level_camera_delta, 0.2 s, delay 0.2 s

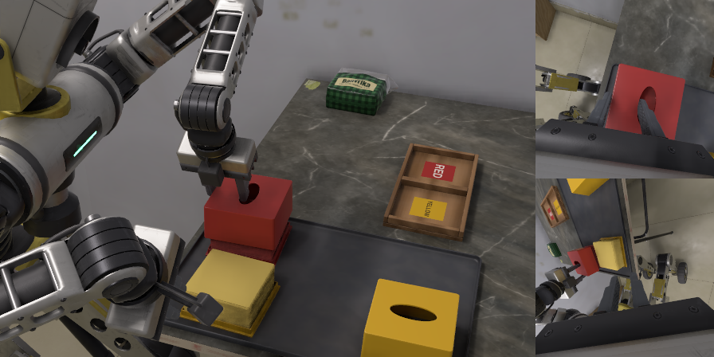R -108 585 646, 17 79 59, -22 62 -75, 20. L -60 652 982, 12 91 39, 96 0 -28, 45. Base. Camera 756, 0 54 84, 100 -1 0

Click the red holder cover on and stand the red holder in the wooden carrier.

R500500500500500500500 L500530500500500500493
